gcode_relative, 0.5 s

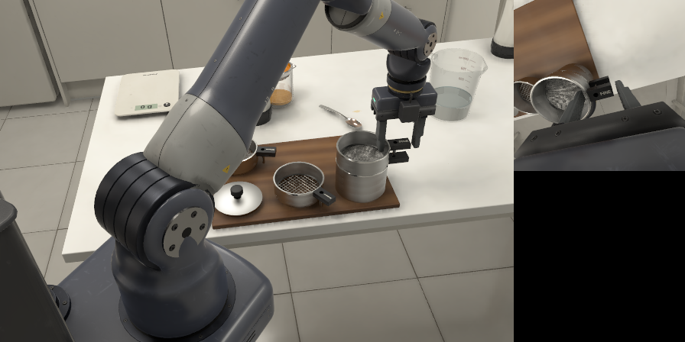R 601 -121 120, -1 -1 -100, 61 -79 0, 60. Base. Camera -249 -374 769, 63 45 -64, 54 -84 -6

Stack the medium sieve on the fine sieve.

G91 G1 X-9.7 Y37.6 Z47.6 A0.2 B-0.5 C-2.3 S59.9
